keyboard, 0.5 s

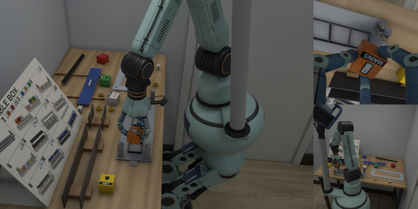R -31 715 806, 0 100 0, -30 0 -96, 40, tips 0 -23 145, 27 14 147, -27 14 146. Base. Camera 1620, 3 59 80, 100 -6 0

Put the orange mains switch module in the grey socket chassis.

> a2 f16 w18 q13 x15
